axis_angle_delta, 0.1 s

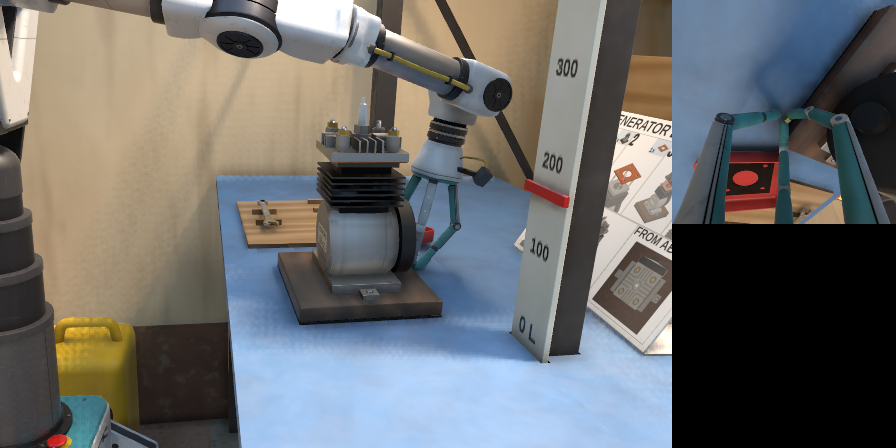R 699 -117 775, -17 -2 -98, -97 -16 17, 12, tips 0 -12 199, 11 6 199, -10 6 199. Camera 443 -1052 1121, 13 95 -29, 99 -12 5

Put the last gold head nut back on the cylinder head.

position: 0.0 0.0 0.0; gripper: 0.6; thumb: 0.0 0.2 0.0; index: -0.3 -0.2 0.0; middle: 0.2 -0.1 0.0
